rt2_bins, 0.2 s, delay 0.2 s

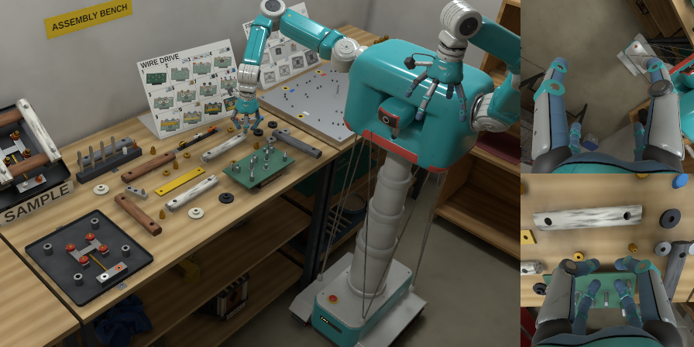R 335 -462 126, 0 -1 -100, -68 74 0, 33, tips 0 -23 123, 23 0 123, 0 23 123, -23 0 123. L 431 237 577, 1 0 -100, 0 -100 0, 126, tips 0 73 123, 73 0 123, 0 -73 123, -73 0 123. Base. Camera 1583 683 1240, -60 -51 -62, -68 73 6

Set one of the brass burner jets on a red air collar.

0 128 128 128 128 128 128 187 128 128 128 128 128 128 128 128 128 128 128 128 128 128 128 128 128 128 0 128 128 128 128 128 128 128 128 128 128 128 128 114 128 128
